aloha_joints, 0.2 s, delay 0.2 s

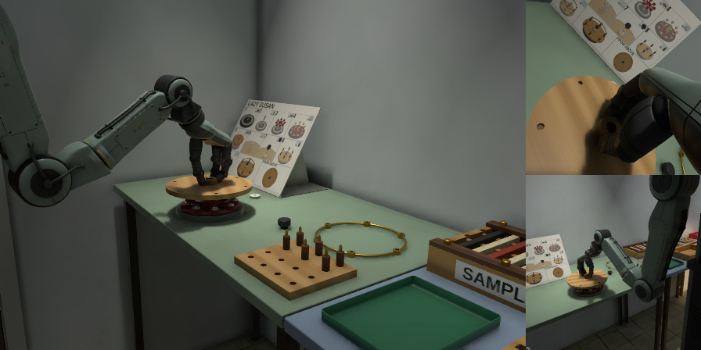R joints -1 6 119 6 -88 -8, 580 50 98, 0 0 -100, 98 18 0, 29, tips 20 30 148, 31 78 149, 8 79 150, -13 52 68. Torso joints 610. Base. Camera -20 -947 380, 60 77 -23, 79 -62 1
[-0.020, 0.108, 2.072, 0.101, -1.542, -0.134, 0.25, 0.020, 0.030, 0.148, 0.031, 0.078, 0.149, 0.008, 0.079, 0.150, -0.013, 0.052, 0.068, 0.610, 0.000, 0.000, 0.000]

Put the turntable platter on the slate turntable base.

[-0.017, 0.096, 2.057, 0.104, -1.513, -0.138, 0.13, 0.022, 0.054, 0.141, 0.030, 0.069, 0.146, 0.007, 0.067, 0.145, -0.013, 0.052, 0.068, 0.610, 0.000, 0.000, 0.000]
